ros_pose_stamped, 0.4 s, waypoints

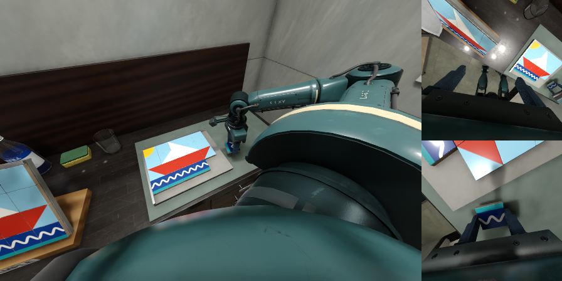R 308 -406 50, 1 -2 -100, 85 -52 2, 54. L 462 122 375, 0 0 -100, 1 -100 0, 110. Base. Head -45 46. Camera 87 -57 500, 49 -49 -72, -70 -71 0
right_pose: {position: {x: 0.3081, y: -0.4059, z: 0.0498}, orientation: {x: 0.872, y: 0.489, z: 0.000, w: 0.009}}
right_gripper: {position: 0.0541}
left_pose: {position: {x: 0.4623, y: 0.1218, z: 0.3749}, orientation: {x: -1.000, y: -0.004, z: 0.002, w: 0.002}}
left_gripper: {position: 0.1100}
base: {forward: 0.0000, left: 0.0000, turn_left: 0.000}
head: {pan: -0.779, tilt: 0.802}

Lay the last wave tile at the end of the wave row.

right_pose: {position: {x: 0.3084, y: -0.3742, z: 0.0584}, orientation: {x: 0.674, y: 0.739, z: -0.003, w: 0.007}}
right_gripper: {position: 0.0448}
base: {forward: -0.0002, left: 0.0000, turn_left: 0.000}
